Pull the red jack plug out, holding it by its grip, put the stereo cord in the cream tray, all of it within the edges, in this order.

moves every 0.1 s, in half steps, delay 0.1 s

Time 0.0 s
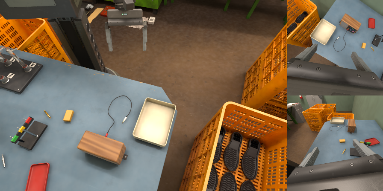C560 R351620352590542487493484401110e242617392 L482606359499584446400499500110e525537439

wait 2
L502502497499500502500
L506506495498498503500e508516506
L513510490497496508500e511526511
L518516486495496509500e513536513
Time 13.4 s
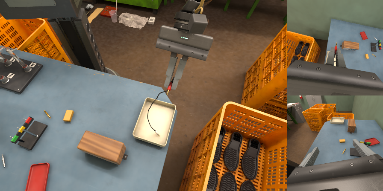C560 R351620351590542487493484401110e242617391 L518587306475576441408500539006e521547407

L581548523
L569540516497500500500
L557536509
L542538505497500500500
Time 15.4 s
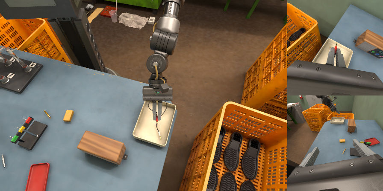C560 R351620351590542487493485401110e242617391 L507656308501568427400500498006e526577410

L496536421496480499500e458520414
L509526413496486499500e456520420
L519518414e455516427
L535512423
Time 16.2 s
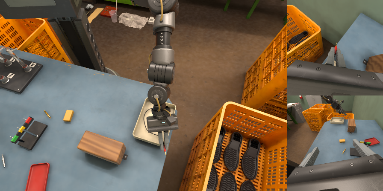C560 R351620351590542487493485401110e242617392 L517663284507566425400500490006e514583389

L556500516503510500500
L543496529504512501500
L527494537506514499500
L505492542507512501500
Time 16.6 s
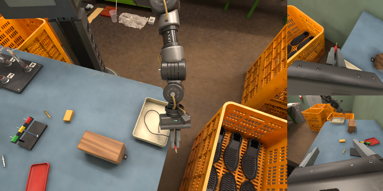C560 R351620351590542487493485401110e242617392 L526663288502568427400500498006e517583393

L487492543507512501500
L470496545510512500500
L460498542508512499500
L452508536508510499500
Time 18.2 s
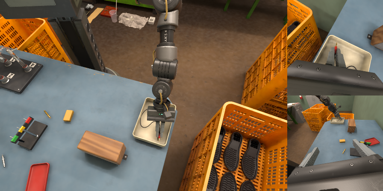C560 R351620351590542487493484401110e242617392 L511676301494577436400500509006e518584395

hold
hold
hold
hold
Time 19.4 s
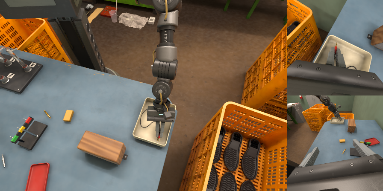C560 R351620351590542487493485401110e242617392 L511676301494577436400500509006e518584395

hold
hold
hold
hold
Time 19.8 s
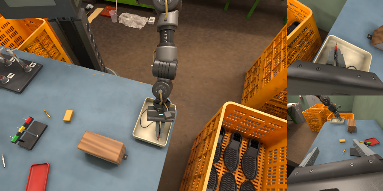C560 R351620351590542487493485401110e242617392 L511676301494577436400500509006e518584395

L500500500500500500512
hold
hold
hold
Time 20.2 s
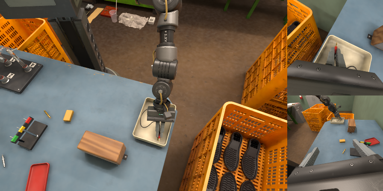C560 R351620351590542487493485401110e242617392 L511676301494577436400500509006e518584395

hold
hold
hold
hold
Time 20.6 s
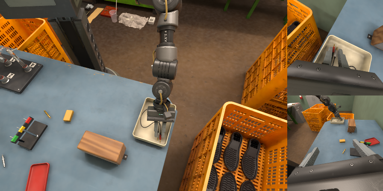C560 R351620351590542487493485401110e242617392 L511676301494577436400500509018e518584395

L499496502
L499486504
L498472506
L495452514
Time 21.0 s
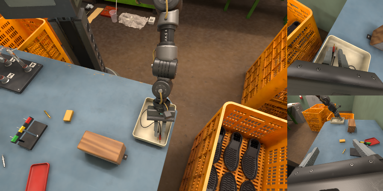C560 R351620351590542487493485401110e242617392 L511674301494577436400500509018e519583396

L492432524500496500503
L491414538500486500500
L488408549498478499516
L485408559498472499500
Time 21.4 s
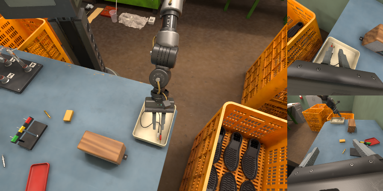C560 R351620351590542487493485401110e242617392 L509659307500576435400500501034e525576406

L480416571497472500514
L479424580499472502500
L478434587500472500512
L477444588500472500500
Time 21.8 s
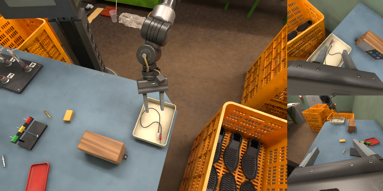C560 R351620352590542487493485401110e242617392 L505644322511575435402500483060e529572418

L476454586498474499508
L478466577500478500500
L485476559500484500500
L491486541500488500500
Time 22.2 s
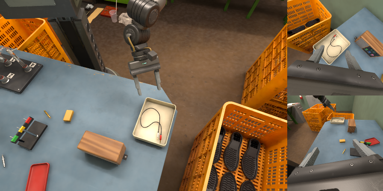C560 R351620352590542487493485401110e242617392 L501636337521574437405500469068e530571423

L496494525
hold
L500500503501498498503
hold
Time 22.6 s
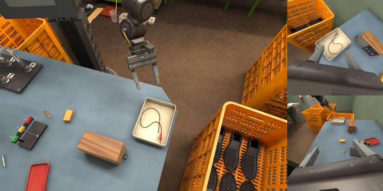C560 R351620351590542487493485401110e242617392 L500636340523574437406500466068e530570423

L497500500500500500500
hold
hold
L502500501
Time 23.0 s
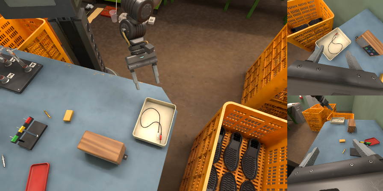C560 R351620351590542487493485401110e242617392 L500636340523574437406500466071e530570422

hold
hold
hold
hold
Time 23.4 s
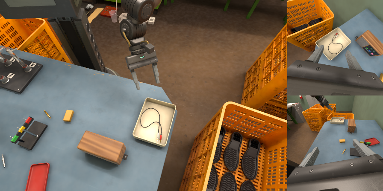C560 R351620351590542487493485401110e242617392 L500636340523574437406500466071e530570423

hold
hold
hold
hold
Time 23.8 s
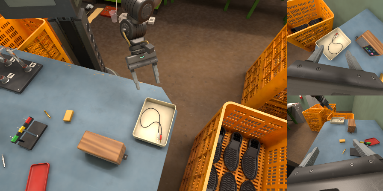C560 R351620351590542487493485401110e242617392 L500636340523574437406500466071e530570423

done
